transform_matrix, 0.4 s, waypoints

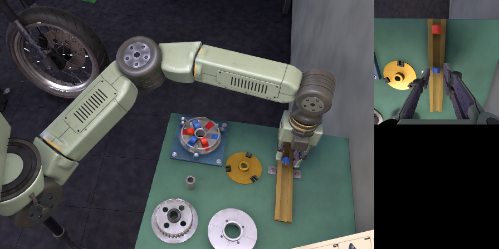R 828 41 909, 0 0 -100, 94 -35 0, 30. Base. Camera 509 -369 1694, 9 57 -82, 99 -17 -1
matrix: 0.349 0.937 0.001 0.828 0.937 -0.349 -0.002 0.041 -0.002 0.001 -1.000 0.909; gripper: 0.030
base: 0.000 0.000 0.000

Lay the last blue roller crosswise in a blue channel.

matrix: 0.348 0.938 0.001 0.828 0.938 -0.348 -0.003 0.042 -0.003 0.002 -1.000 0.894; gripper: 0.015
